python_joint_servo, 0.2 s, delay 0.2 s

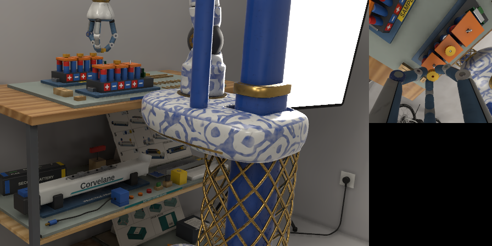R joints -8 6 18 115 -2 60 -165, 393 148 1028, 0 -1 -100, -98 -19 0, 22, tips 0 -16 145, 18 8 146, -19 8 146. Torso joints 518. Base. Camera -907 1133 1186, 65 -72 -24, -73 -68 5
arm.servo_j([-0.131, 0.097, 0.308, 2.005, -0.039, 1.047, -2.871])
arm.gripper.move(0.022)
arm.move_thumb(0.000, -0.016, 0.145)
arm.move_index(0.018, 0.008, 0.146)
arm.move_middle(-0.019, 0.008, 0.146)
torso.move(0.518)
base.move(0.000, 0.000, 0.000)

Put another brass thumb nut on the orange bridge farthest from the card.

arm.servo_j([-0.136, 0.102, 0.309, 2.061, -0.060, 0.972, -2.851])
arm.gripper.move(0.007)
arm.move_index(0.013, 0.008, 0.143)
arm.move_middle(-0.013, 0.007, 0.144)
